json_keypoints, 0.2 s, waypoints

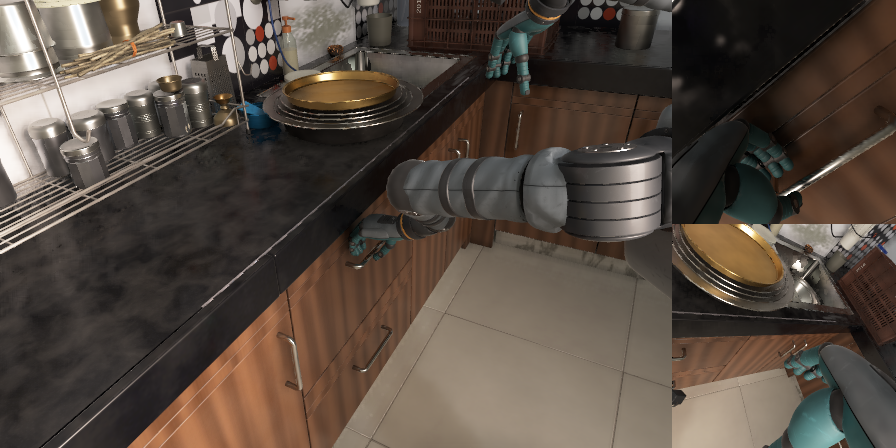R 528 22 1026, 0 0 -100, 100 0 0, 96, tips 15 -12 123, 21 106 124, 4 106 125, -13 107 122, -28 104 102. L 576 289 657, 25 24 -94, -67 -66 -35, 23, tips 15 -27 124, 21 -66 125, 4 -66 125, -12 -67 122, -28 -69 110. Camera -300 543 1318, 82 -17 -54, -24 -97 -6
{"right": {"points": [528.1, 22.2, 1145.6, 470.0, 22.2, 1025.7, 586.0, 22.1, 1025.6], "thumb": [14.9, -12.0, 123.1], "index": [21.1, 105.6, 124.2], "middle": [3.9, 106.3, 125.3], "ring": [-12.6, 106.7, 121.6], "little": [-28.2, 104.3, 102.2]}, "left": {"points": [546.1, 260.1, 769.8, 561.5, 275.0, 649.7, 590.4, 303.6, 664.8], "thumb": [15.0, -27.5, 124.5], "index": [20.5, -66.0, 125.5], "middle": [4.2, -65.8, 125.1], "ring": [-12.1, -66.6, 121.8], "little": [-27.8, -68.6, 109.6]}}

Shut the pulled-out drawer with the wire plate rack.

{"right": {"points": [528.4, 22.5, 1145.3, 470.2, 22.4, 1025.4, 586.2, 22.3, 1025.3]}, "left": {"points": [547.4, 262.4, 769.7, 561.9, 276.7, 649.3, 591.5, 306.0, 664.6], "thumb": [15.0, -26.9, 123.9], "middle": [4.3, -67.8, 125.4], "ring": [-12.1, -67.0, 121.9], "little": [-27.7, -69.0, 109.6]}}
